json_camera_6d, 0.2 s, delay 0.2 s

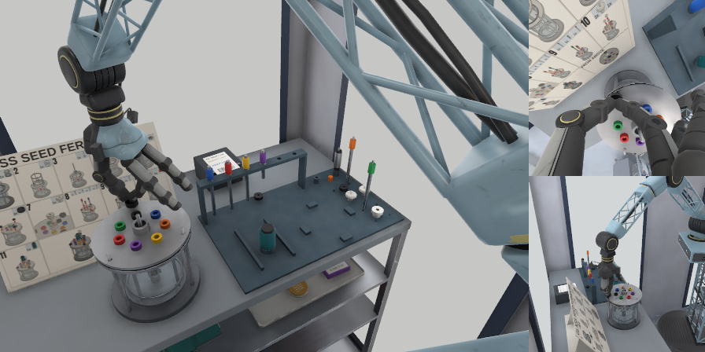R -292 36 781, 1 82 58, 99 9 -15, 0, tips 0 -15 176, 30 120 160, 0 5 177, -30 116 164. Camera 690, -1 -82 -58
{"arm": {"position": [-0.292, 0.036, 0.781], "rotation": [0.169, -0.571, 0.803, 0.986, 0.087, -0.145], "gripper": 0.000, "thumb": [0.000, -0.015, 0.176], "index": [0.030, 0.120, 0.160], "middle": [0.000, 0.005, 0.177], "ring": [-0.030, 0.116, 0.164]}}

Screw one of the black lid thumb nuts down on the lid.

{"arm": {"position": [-0.292, 0.031, 0.778], "rotation": [-0.257, -0.553, 0.792, 0.966, -0.160, 0.202], "gripper": 0.000, "thumb": [0.000, -0.011, 0.175], "index": [0.030, 0.121, 0.160], "middle": [0.000, 0.004, 0.177], "ring": [-0.030, 0.122, 0.160]}}
